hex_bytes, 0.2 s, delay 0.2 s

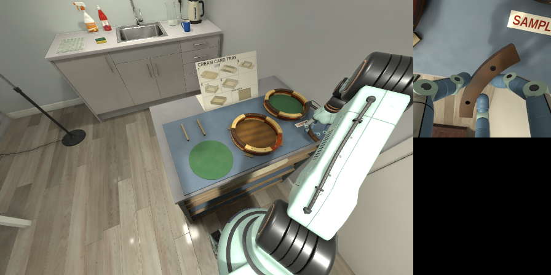R 556 604 503, 0 100 1, 100 0 4, 30, tips 0 -26 147, 19 12 146, -17 11 146. Base. Head -22 53. Camera 696, 0 80 60, 100 0 0

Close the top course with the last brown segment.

84E69A803806811394E54800800800800800800800800800800800800800800
